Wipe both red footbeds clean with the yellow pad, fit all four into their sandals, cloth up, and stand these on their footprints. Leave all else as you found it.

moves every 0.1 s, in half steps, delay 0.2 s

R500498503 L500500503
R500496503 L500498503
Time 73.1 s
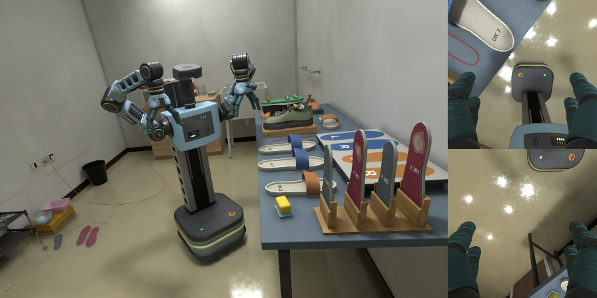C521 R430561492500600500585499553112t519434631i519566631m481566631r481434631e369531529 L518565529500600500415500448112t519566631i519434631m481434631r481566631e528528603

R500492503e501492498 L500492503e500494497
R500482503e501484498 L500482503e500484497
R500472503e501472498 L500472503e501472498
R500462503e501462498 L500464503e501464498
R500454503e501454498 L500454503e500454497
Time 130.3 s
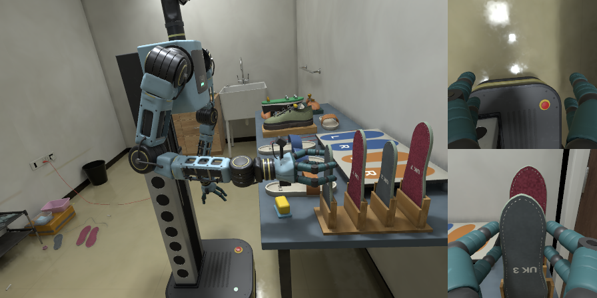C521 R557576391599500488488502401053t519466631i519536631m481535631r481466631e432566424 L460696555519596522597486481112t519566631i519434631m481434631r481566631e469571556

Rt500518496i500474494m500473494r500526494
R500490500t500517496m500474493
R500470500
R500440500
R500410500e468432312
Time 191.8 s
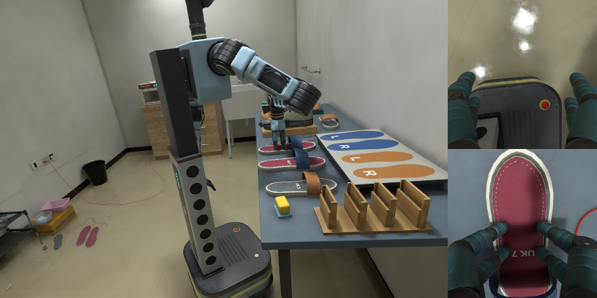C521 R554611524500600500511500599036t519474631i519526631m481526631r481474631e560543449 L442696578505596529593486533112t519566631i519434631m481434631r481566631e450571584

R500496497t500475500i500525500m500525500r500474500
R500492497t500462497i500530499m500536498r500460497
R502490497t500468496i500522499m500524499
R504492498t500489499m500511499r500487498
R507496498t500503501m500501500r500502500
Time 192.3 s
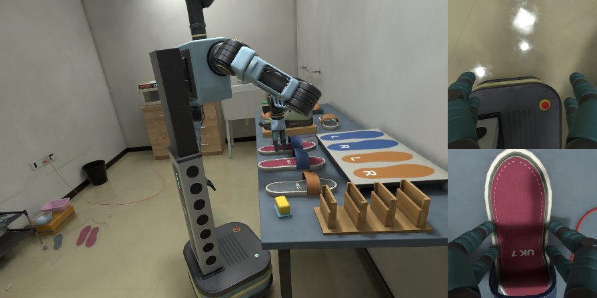C521 R554611524500600500511500599088t519445631i519549632m481552632r481446631e560543449 L443696578505596529593486533112t519566631i519434631m481434631r481566631e450571584

R508500499t500508502r500507502
R508500499
R508502499r500503501
R508506499
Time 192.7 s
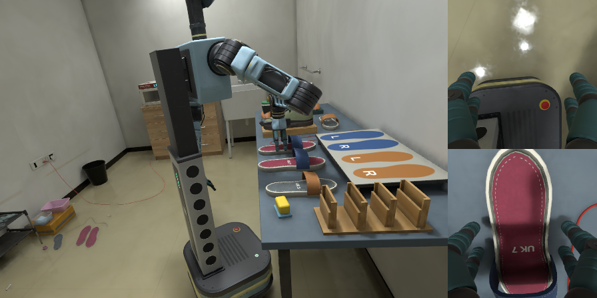C521 R555610524500600500511500599097t519442631i519556631m481557631r481442631e560542448 L443696578505596529593486533112t519566631i519434631m481434631r481566631e450571584

R507512498
R504522498
R501528498
R498528499
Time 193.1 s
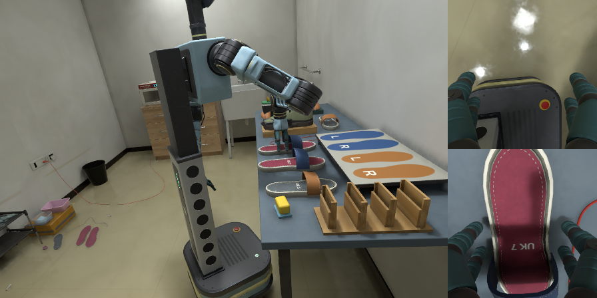C521 R557611524500600500511500599096t519444631i519556631m481557631r481443631e560542448 L443696578505596529593486533112t519566631i519434631m481434631r481566631e450571584

R498522499
hold
R498506499
hold
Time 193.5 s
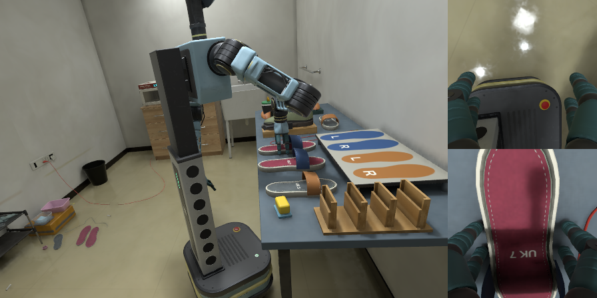C521 R557616524500600500511500599096t519444631i519556631m481557631r481443631e559544449 L443696578505596529593486533112t519566631i519434631m481434631r481566631e450571584

hold
hold
R498498499498500499500t500508500i500493500m500493500r500507500
R498496496498498499500t500513500i500488500m500488500r500512500
R498494496t500512500i500488500m500488500
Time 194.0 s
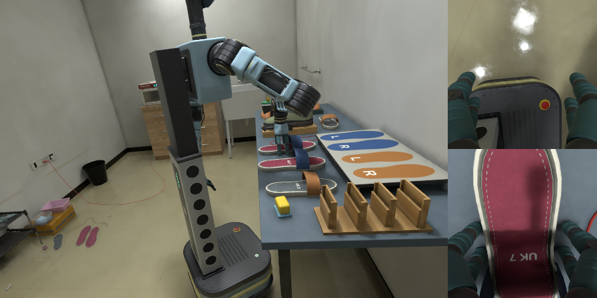C521 R557616523500600500511500599096t519444631i519556631m481557631r481444631e559544449 L443696578505596529593486533112t519566631i519434631m481434631r481566631e450571584

R499494494500496500500i500488500m500489500r500511500
Rt500501500i500499500m500498500r500501500
Rt500505501i500494501m500492501r500507501
Rt500510500i500487500m500485500r500514500
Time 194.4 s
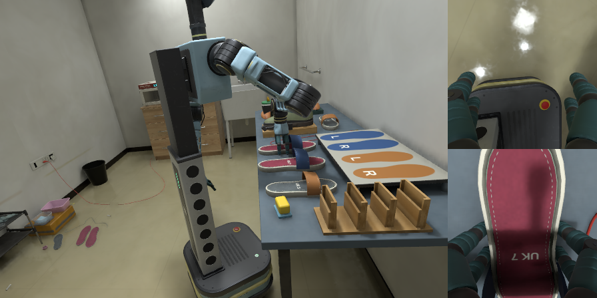C521 R557616523500600500509500600076t519454631i519546631m481548631r481453631e560543448 L443696578505596529593486533112t519566631i519434631m481434631r481566631e450571584

Rt500513500i500483500m500481500r500518500
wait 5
R497496500
hold
hold
hold
R498478499
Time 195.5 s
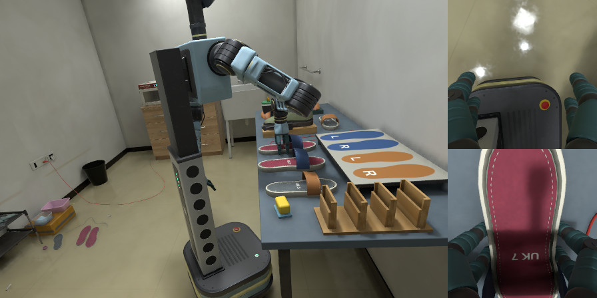C521 R557616523500600500509500600074t519455631i519545631m481547631r481454631e560543449 L443696578505596529593486533112t519566631i519434631m481434631r481566631e450571584

R498454499
R500420497e519470492
R502398497e523460490
R516384489
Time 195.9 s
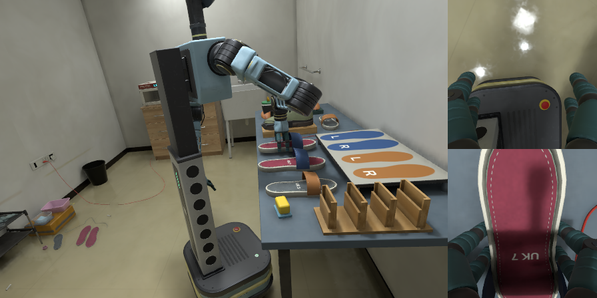C521 R557607523500600500509500600074t519455631i519545631m481548631r481454631e561541448 L443696578505596529593486533112t519566631i519434631m481434631r481566631e450571584

R532384482
R558390467498502499500
R581398454
R598406444
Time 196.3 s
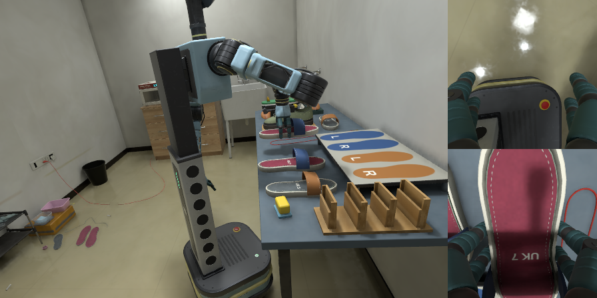C521 R562590520500600500509500600074t519455631i519545631m481548631r481454631e564533444 L443696578505596529593486533112t519566631i519434631m481434631r481566631e450571584

R609414437500502500500
R613430435
R614448434501504498500
R613476435
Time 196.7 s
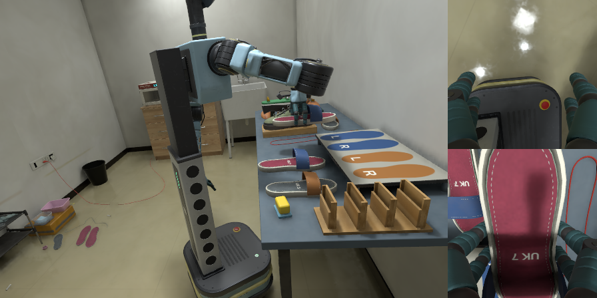C521 R580576510500600500510500599074t519455631i519545631m481548631r481454631e564524435 L443696578505596529593486533112t519566631i519434631m481434631r481566631e450571584

R613500435500504497500
R613528435
R613550435
R611570437498504499500
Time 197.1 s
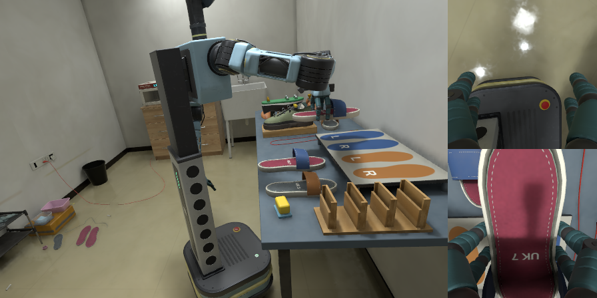C521 R599575499500600501512499599074t519455631i519545631m481548631r481454631e563521432 L443696578505596529593486533112t519566631i519434631m481434631r481566631e450571584

R610584438
R603592441
R591594447498502496500
R559586462
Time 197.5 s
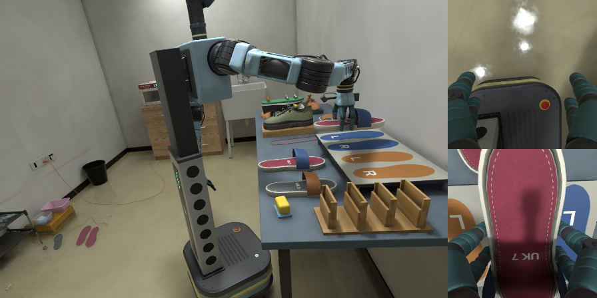C521 R619588489498600501514500599074t519455631i519545631m481548631r481454631e565524436 L443696578505596529593486533112t519566631i519434631m481434631r481566631e450571584

R529574482e504520528
R506552495e502512517
R500532500
hold
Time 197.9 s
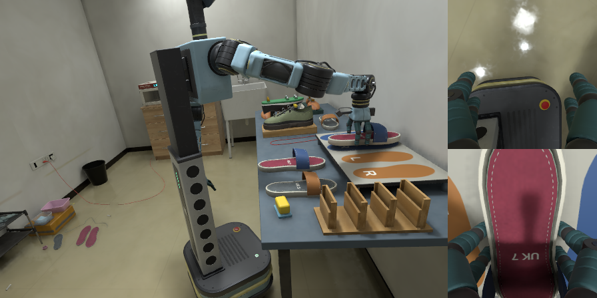C521 R627601484499600500515500599074t519455631i519545631m481548631r481454631e566528441 L443696578505596529593486533112t519566631i519434631m481434631r481566631e450571584

R497506500
hold
hold
hold
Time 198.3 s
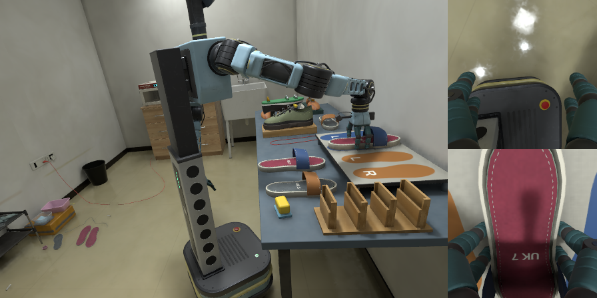C521 R627603484500600500514500599074t519455631i519545631m481548631r481454631e566528442 L443696578505596529593486533112t519566631i519434631m481434631r481566631e450571584

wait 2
R497496500t500506500i500491500m500491500r500508500
R497492500t500499500i500499500m500501500r500501500
Rt500498500i500502500m500502500r500498500
Rt500496500i500504500m500504500r500496500
Rt500491500i500508500m500507500r500492500
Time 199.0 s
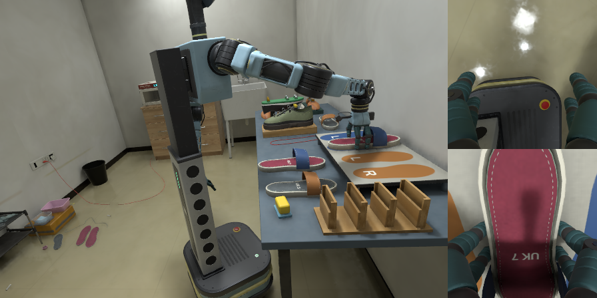C521 R627603484500600500515500599077t519453631i519547631m481549631r481452631e566528442 L443696578505596529593486533112t519566631i519434631m481434631r481566631e450571584

Ri500508500m500508500r500492500
Rt500495500i500505500m500503500r500496500
hold
R499488502t500498500i500503500m500501500r500498500
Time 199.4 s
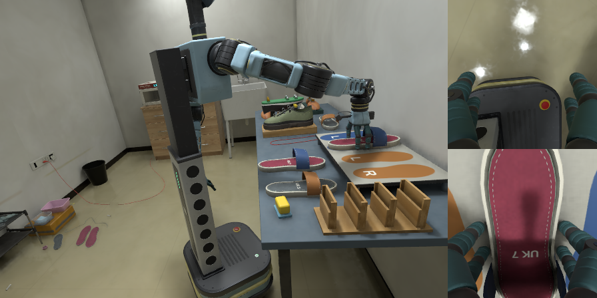C521 R627603484500600500515500599093t519445631i519554631m481556631r481445632e566528442 L443696578505596529593486533112t519566631i519434631m481434631r481566631e450571584

R499466502
R497436500
R493408500
R478396499
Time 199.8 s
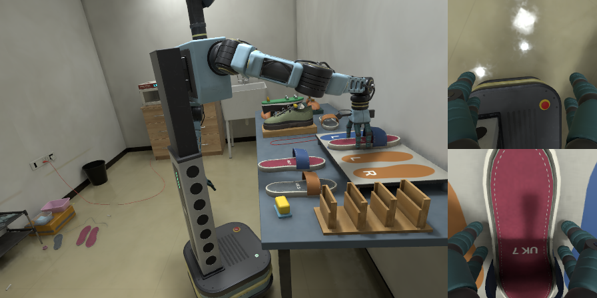C521 R627598484500600500514500599097t519443631i519557631m481557631r481444631e566527440 L443696578505596529593486533112t519566631i519434631m481434631r481566631e450571584

R453400499
R421418498
R387440496502498501500
R361462494
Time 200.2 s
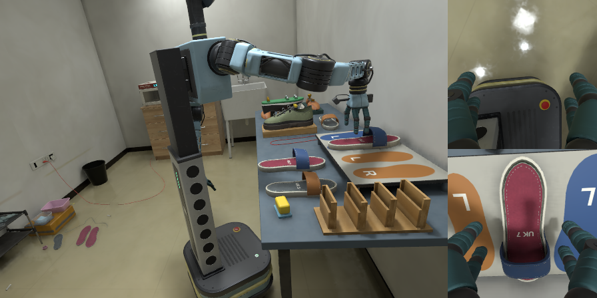C521 R621582484501600500515500599098t519443631i519557631m481557631r481443631e564521432 L443696578505596529593486533112t519566631i519434631m481434631r481566631e450571584

R345478495500496503500
R341498494
R341518494
R345538495500498503500
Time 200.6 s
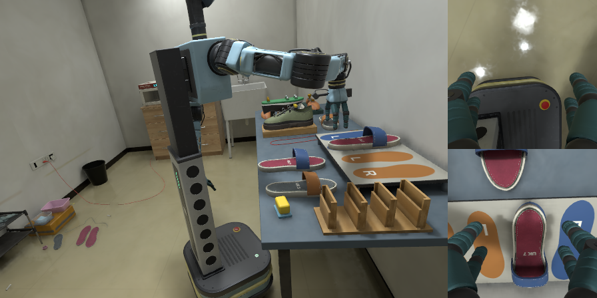C521 R597577483502600500513500599098t519443631i519557631m481557631r481443631e554516419 L443696578505596529593486533112t519566631i519434631m481434631r481566631e450571584

R347558496
R351572497500496503500
R356582498
R370578496
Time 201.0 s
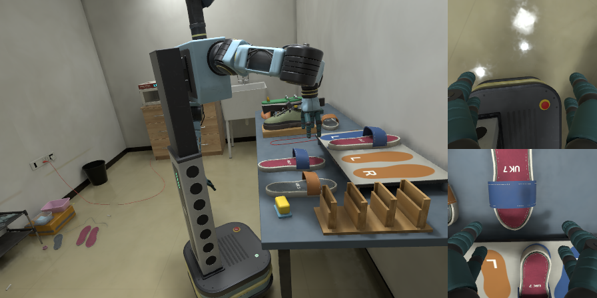C521 R572586482502600500512500599098t519443631i519557631m481557631r481443631e547514411 L443696578505596529593486533112t519566631i519434631m481434631r481566631e450571584

R390564496502498504500
R421542498
R456520499
hold
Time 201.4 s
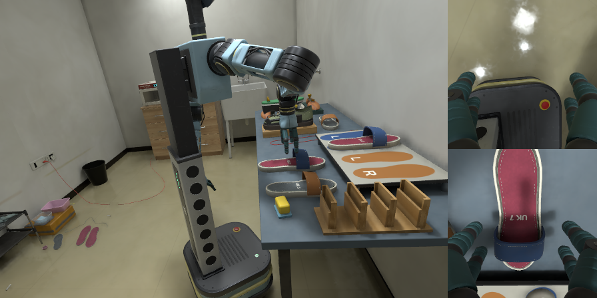C521 R552597481501600500510500599098t519443631i519557631m481557631r481443631e544516410 L443696578505596529593486533112t519566631i519434631m481434631r481566631e450571584

hold
hold
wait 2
R499500502
R499502502
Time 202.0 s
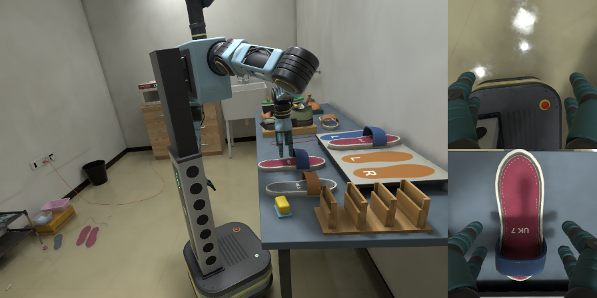C521 R550598481500600501510499599098t519443631i519557631m481557631r481443631e543516410 L443696578505596529593486533112t519566631i519434631m481434631r481566631e450571584

hold
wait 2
R500514500498498499500
R501530498
R501552498e510522513
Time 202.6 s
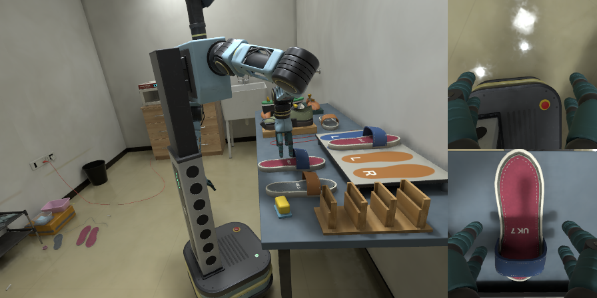C521 R550598481500600501510499599098t519443631i519557631m481557631r481443631e544516410 L443696578505596529593486533112t519566631i519434631m481434631r481566631e450571584

R500566497499498502500
R500566497
R500560497500498500500
R498544499
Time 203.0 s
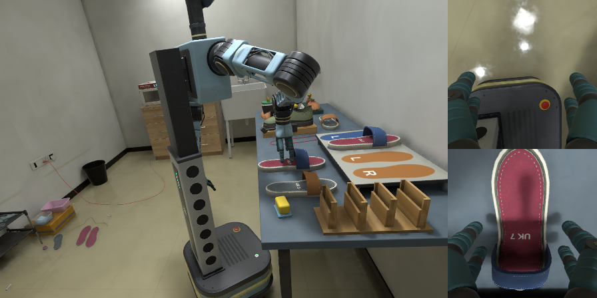C521 R551607481500600500509500600098t519443631i519557631m481557631r481443631e545521412 L442696578505596529593486533112t519566631i519434631m481434631r481566631e450571584

R498532499
R499518502
hold
hold
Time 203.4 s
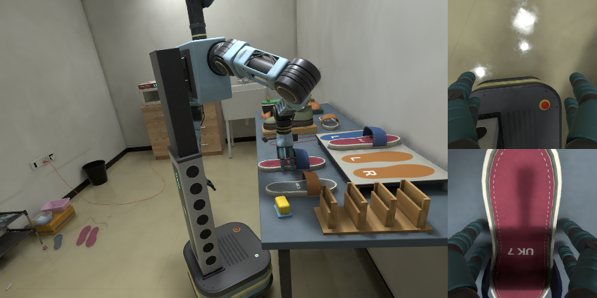C521 R551615480500600500508500600098t519443631i519557631m481557631r481443631e546524414 L443696578505596529593486533112t519566631i519434631m481434631r481566631e450571584

hold
Rt500506500i500495500m500495500r500505500
R500498500t500512500i500489500m500488500r500511500
Rt500512500i500489500
Rt500512500i500489500m500489500r500511500
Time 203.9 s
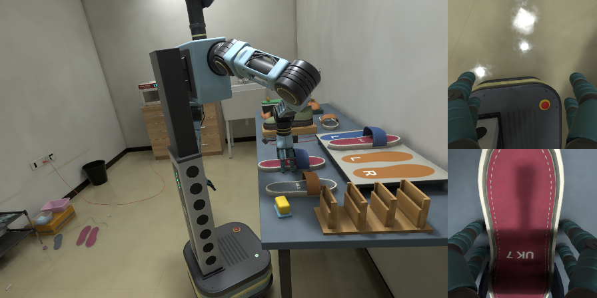C521 R551616481500600500508500600093t519446631i519555631m481555631r481445632e546524414 L443696578505596529593486533112t519566631i519434631m481434631r481566631e450571584

Rt500505500i500489500m500501500r500498500
Rt500502500i500497500m500495500r500503500
Rt500506500i500491500m500487500r500511500
Rt500511500i500484500m500480500r500519500
hold
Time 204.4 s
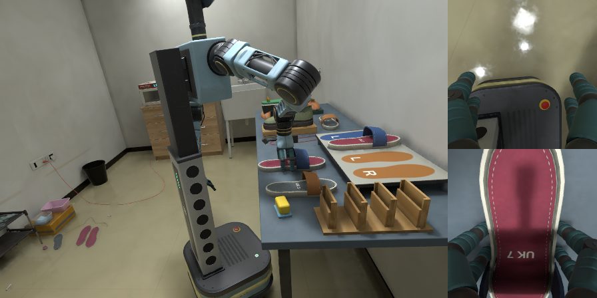C521 R551616481500600500508500600074t519455631i519546631m481547631r481453631e546524414 L443696578505596529593486533112t519566631i519434631m481434631r481566631e450571584

Rt500511500i500484500
R498488499
R498468499
R502440501
R506412505
R520392510
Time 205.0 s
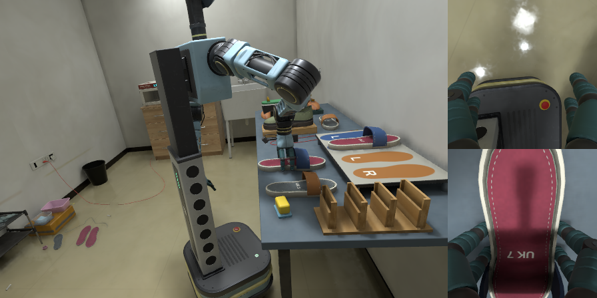C521 R551613480500600500508500600074t519455631i519546631m481547631r481453631e545522413 L443696578505596529593486533112t519566631i519434631m481434631r481566631e450571584

R539388518
R556388525
R567384531
R576384538
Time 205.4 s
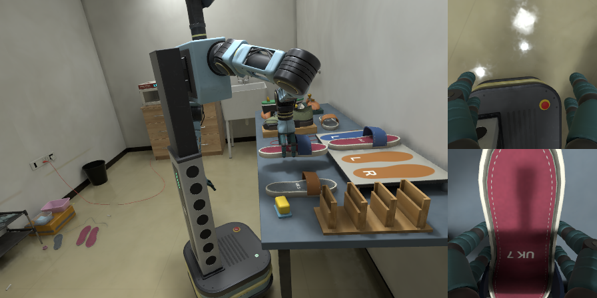C521 R555596482500600500509500600074t519455631i519546631m481547631r481453631e545515411 L442696578505596529593486533112t519566631i519434631m481434631r481566631e450571584

R592388545
R606398549e557508551
R614412552e563510563
R619430556e564512572
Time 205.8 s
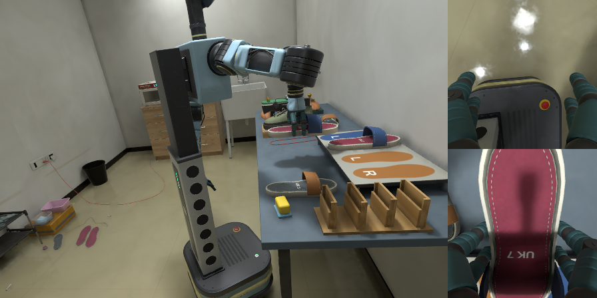C521 R569577488500600500508500600074t519455631i519546631m481547631r481453631e552515416 L443696578505596529593486533112t519566631i519434631m481434631r481566631e450571584

R620450557e562514580
R623474557e558514585
R623498557
R626522556
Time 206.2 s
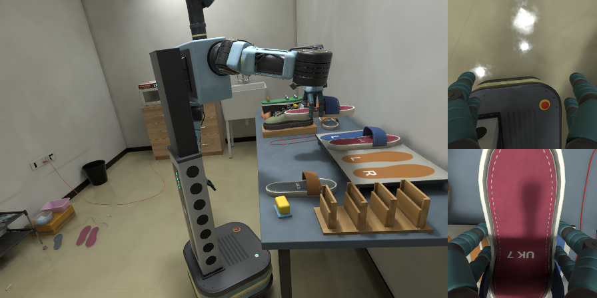C521 R590565498499600500508500600074t519455631i519546631m481547631r481453631e563517429 L443696578505596529593486533112t519566631i519434631m481434631r481566631e450571584

R629544559
R626560556
R617572552
R598580543
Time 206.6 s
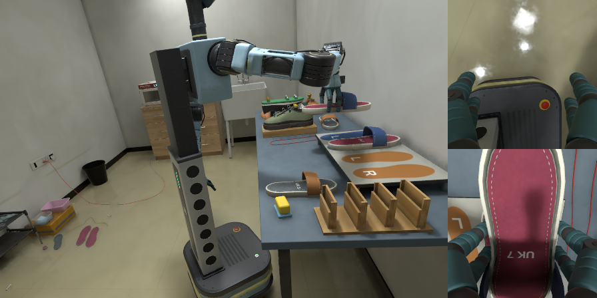C521 R612569508498600500508500600074t519455631i519546631m481547631r481453631e570521447 L443696578505596529593486533112t519566631i519434631m481434631r481566631e450571585

R574586532
R548592519
R527598508
R512596501
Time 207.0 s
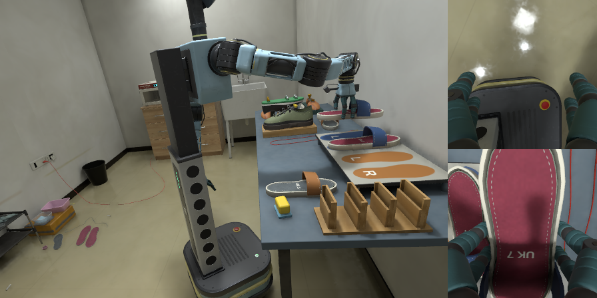C521 R629585515498600500508500600074t519455631i519546631m481547631r481453631e572524465 L443696578505596529593486533112t519566631i519434631m481434631r481566631e449571584

R504588498
R500568497
R497548498498500496500
R497526498
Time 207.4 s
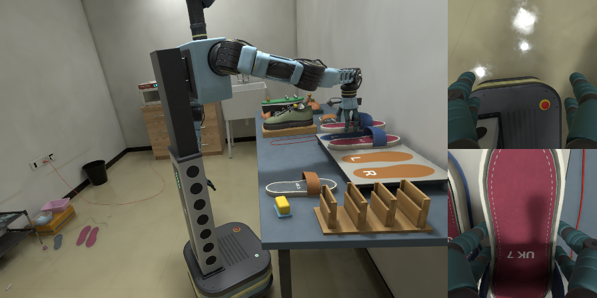C521 R630598516499600500508500600074t519455631i519546631m481547631r481453632e570529471 L443696578505596529593486533112t519566631i519434631m481434631r481566631e449571584

hold
hold
hold
hold
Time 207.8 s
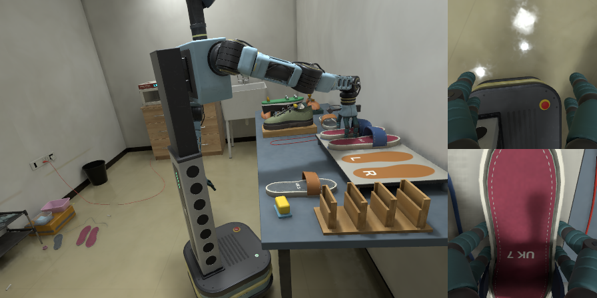C521 R630603516500600500508500600074t519455631i519546631m481547631r481453631e570530472 L443696578505596529593486533112t519566631i519434631m481434631r481566631e449571584

hold
Rt500505500i500492500m500491500r500508500
R497496500t500501500i500501500m500501500r500501500
Rt500498500i500502500m500502500r500498500
Rt500496500i500504500m500504500r500496500
R498496499t500490500i500507500m500507500r500492500
Ri500507500m500508500r500491500
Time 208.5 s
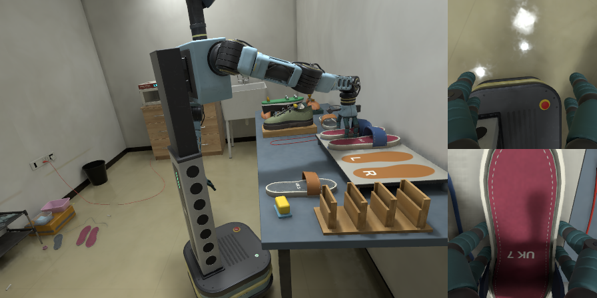C521 R630603516500600500508500600078t519454631i519548631m481550631r481451631e570530472 L443696578505596529593486533112t519566631i519434631m481434631r481566631e450571584

Rt500494500i500505500m500503500r500496500
Rt500499500i500502500
hold
hold
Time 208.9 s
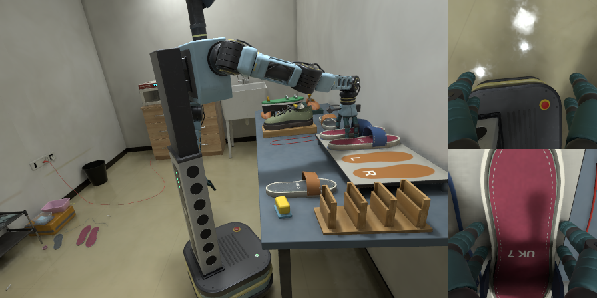C521 R631603516500600499508501600093t519445631i519555631m481555631r481445632e570530472 L443696578505596529593486533112t519566631i519434631m481434631r481566631e449571584

R496498499
hold
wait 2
R498484499
R498464499t500504501i500494501m500494501r500505501
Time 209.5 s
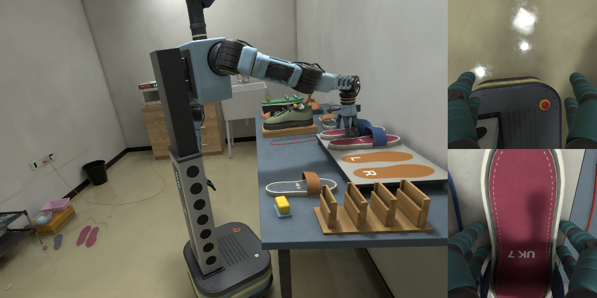C521 R630603516500600499508501600093t519445631i519555631m481555631r481445632e570530472 L443696578505596529593486533112t519566631i519434631m481434631r481566631e450571584

R497436500t500502500i500498500m500498500r500502500e511474476
R492414501t500504501i500494501m500494501r500505501e513466467
R481398505t500500499i500501499m500501499r500500499e512462461
R468390508t500503500i500495500m500495500r500505500
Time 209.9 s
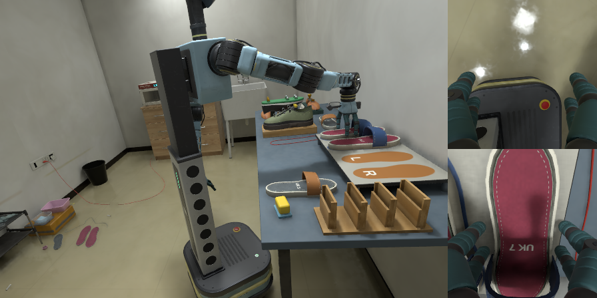C521 R630594516501600499508500600087t519448632i519551632m481551632r481448632e571527468 L443696578505596529593486533112t519566631i519434631m481434631r481566631e450571584

R455386516t500499499i500502499m500502499r500499499
R444390520
R447406520t500498500
R458430516
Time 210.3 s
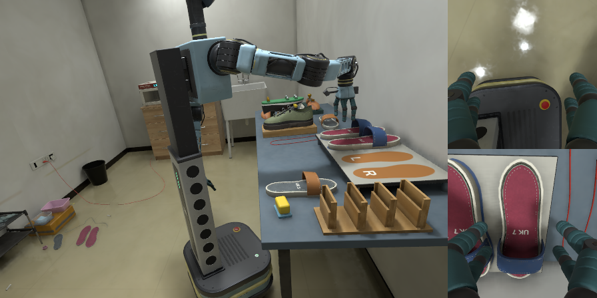C521 R625578518501600500508500600084t519449631i519550631m481550631r481450632e573521461 L443696578505596529593486533112t519566631i519434631m481434631r481566631e450571584

R476458509
hold
hold
hold
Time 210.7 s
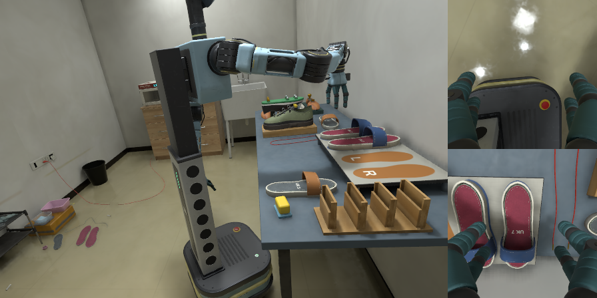C521 R619567520501600499508501600088t519448631i519552631m481552631r481448631e573519459 L443696578505596529593486533112t519566631i519434631m481434631r481566631e450571584

hold
B503500502
B511502507
B522504515
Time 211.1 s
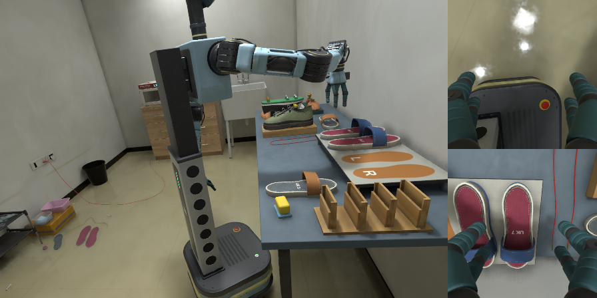C521 R619566520500600499508501600088t519448631i519552631m481552631r481448631e574519459 L443696578505596529593486533112t519566631i519434631m481434631r481566631e450571584

B533507522
B542508528
B549510532
R500500503 B553511536
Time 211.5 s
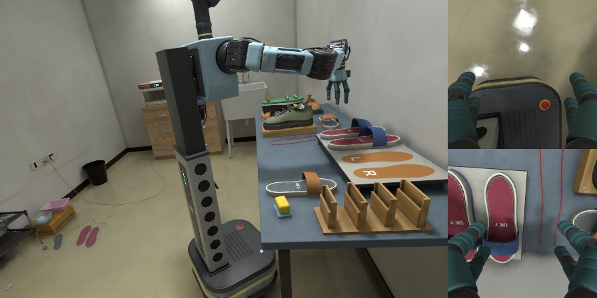C521 R629566537501600500502500600088t519447631i519552631m481552631r481448631e588519474 L450696584503596529591485538112t519566631i519434631m481434631r481566631e456571590

B555511537
B553511536
B549510533
B543509529
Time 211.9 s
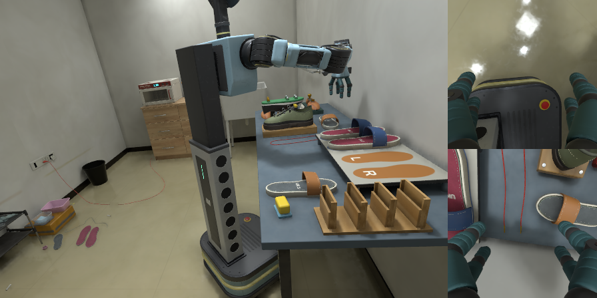C521 R645567569500600499491501600088t519448631i519552631m481552631r481448631e610519501 L462696596500596529586486548112t519566631i519434631m481434631r481566631e467571603

B535507523
B525505517
B513502509
hold
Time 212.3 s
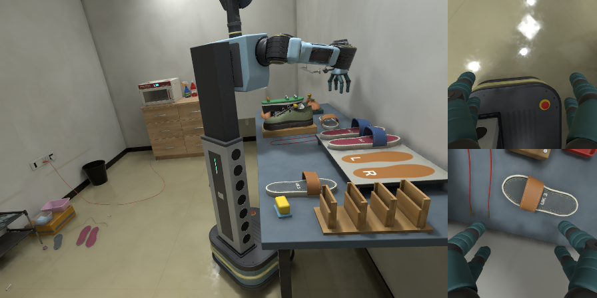C521 R654567592500600499484501599088t519448631i519552631m481552631r481448631e624519521 L468696605497596529583486554112t519566631i519434631m481434631r481566631e474571612

hold
hold
hold
hold
